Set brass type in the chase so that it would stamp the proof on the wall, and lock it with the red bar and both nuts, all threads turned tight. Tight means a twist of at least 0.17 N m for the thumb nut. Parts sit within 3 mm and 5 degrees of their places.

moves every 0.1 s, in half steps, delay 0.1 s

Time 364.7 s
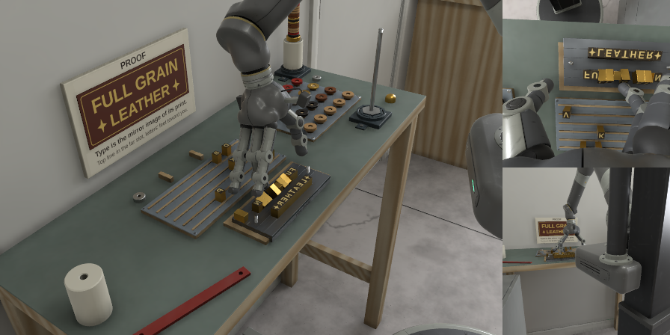C535 R511650465522596486441501419121t500427676i530625657m500571678r470623659e566516455

R513488490515498520500
R515488489518498521500
R515488489518498521500
R516490487515498520500m500498501
R511496491509498511500
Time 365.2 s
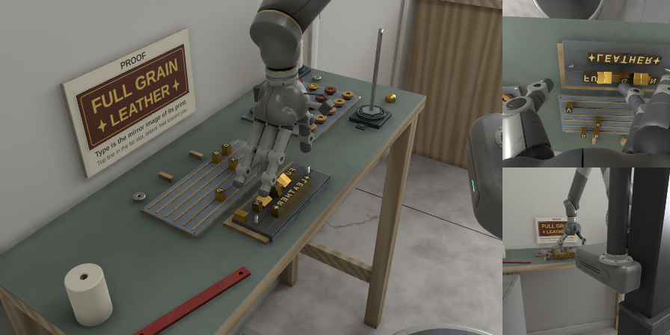C535 R514646463502600500441501419121t500427676i530625657m500571678r470623659e579507446

Rm500498500
hold
R500502500m500498500
Rm500498500
hold
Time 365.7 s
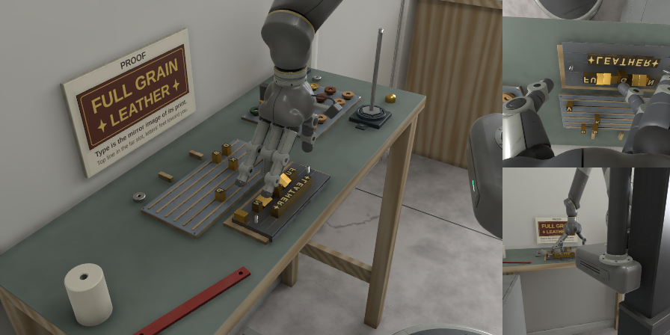C535 R514646462501600501441501419120t500427676i530625657m500571678r470623659e581506445

hold
R502502499
R504500498
R504500498
R504500498m500498501
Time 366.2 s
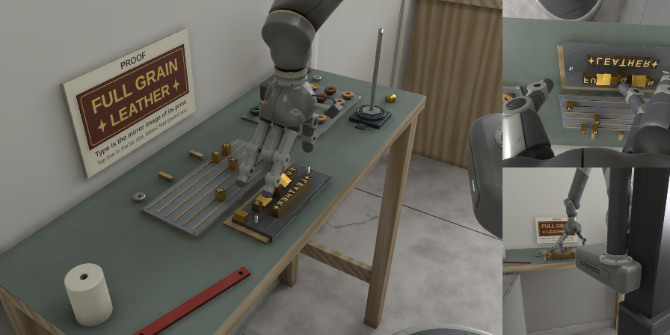C535 R515646462501600501441501419120t500427676i530625657m500571678r470623659e581506445

R504500498
R504502498
R501500497m500501500
R503500497
hold
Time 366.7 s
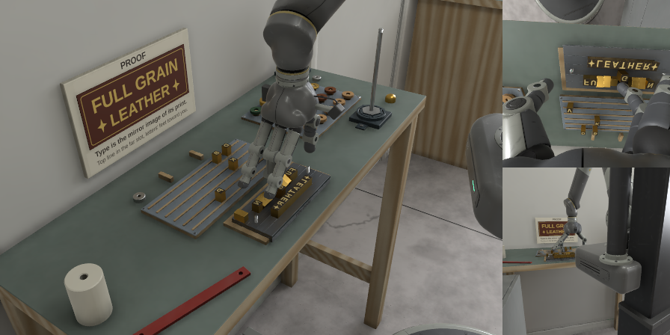C535 R516646462501600501441502419120t500427676i530625657m500570678r470623659e581506445

hold
hold
R498496501t500504500m500498500r500502498
R498490501t500512500m500489500
R496484500
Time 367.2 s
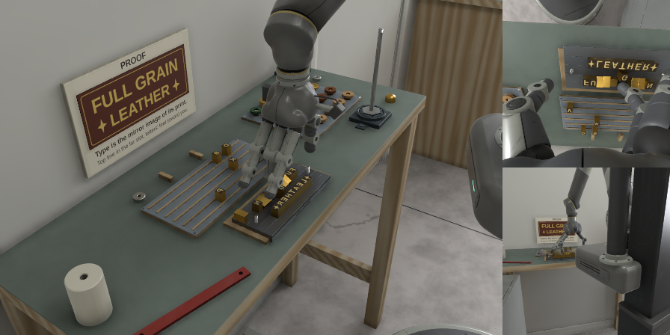C535 R515645462501600501441502419113t500431676i530625657m500567678r470622659e582505444

R497482497t500509500m500489500
R498488490t500505500m500489500
R497496482500498500500t500504500m500489500
R492498477t500506500m500489498
R490498476t500508500m500488492
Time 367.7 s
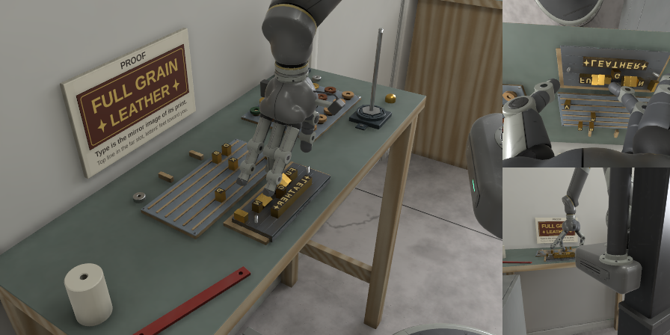C535 R514642458501600501442502418086t500441676i530625657m500549678r470622659e583505443

R490498476498498501500t500509500m500488486
R492500475t500509499m500488484
R491500478t500511492m500490489
R491500478500498500500t500512487m500490495
R491502480t500513483m500490499
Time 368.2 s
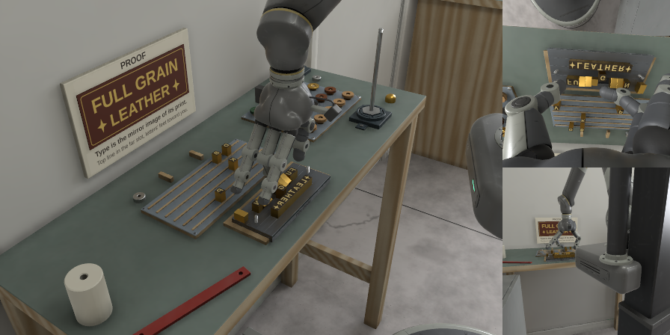C535 R512642452501600501443501418051t500456670i530625657m500530660r470622659e582505441

R491502480t500511488m500488500
R492502482t500508493m500495500
R492502482499498503500t500506498m500495500
R493502483t500505500m500497500
R495504487t500505501
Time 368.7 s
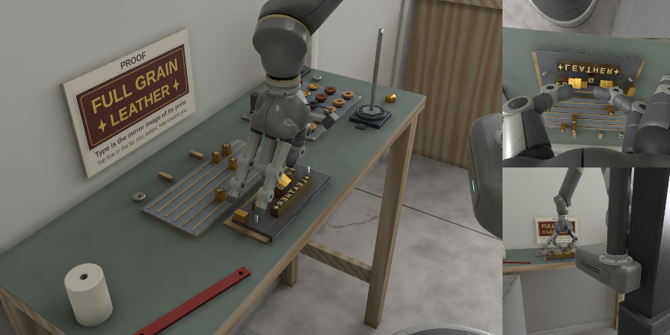C535 R509643446500600500444500417027t500470657i530625657m500520660r470622659e581505440

R494506492t500507501
R495508493
R498512494t500505500
R500514496t500504500
R499512498t500499500m500499500
